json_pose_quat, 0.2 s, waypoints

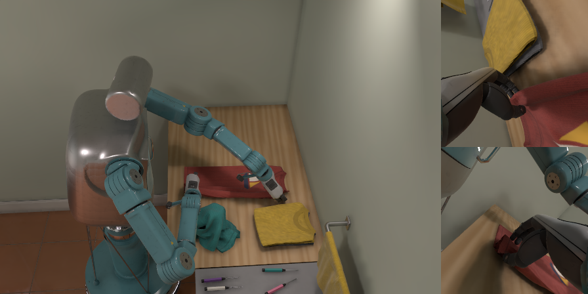R 308 12 799, 3 50 -87, 23 84 49, 34, tips 15 22 124, 21 71 125, 4 71 125. L 648 -62 801, 34 48 -81, -48 83 29, 30, tips 15 -24 124, 21 -69 126, 4 -69 125. Base. Camera 239 -1180 2220, 11 70 -71, 99 -14 2
{"right": {"position": [0.308, 0.012, 0.799], "rotation": [0.015, -0.117, -0.959, -0.259], "gripper": 0.034, "thumb": [0.015, 0.022, 0.124], "index": [0.021, 0.071, 0.125], "middle": [0.004, 0.071, 0.125]}, "left": {"position": [0.648, -0.062, 0.801], "rotation": [0.228, -0.208, 0.929, 0.205], "gripper": 0.030, "thumb": [0.015, -0.024, 0.124], "index": [0.021, -0.069, 0.126], "middle": [0.004, -0.069, 0.125]}, "base": [0.000, 0.000, 0.000]}

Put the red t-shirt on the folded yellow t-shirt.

{"right": {"position": [0.308, 0.006, 0.801], "gripper": 0.039, "thumb": [0.015, 0.019, 0.124], "index": [0.021, 0.074, 0.125], "middle": [0.004, 0.074, 0.125]}, "left": {"position": [0.648, -0.068, 0.804], "gripper": 0.034, "thumb": [0.015, -0.021, 0.124], "index": [0.021, -0.072, 0.126], "middle": [0.004, -0.072, 0.125]}}
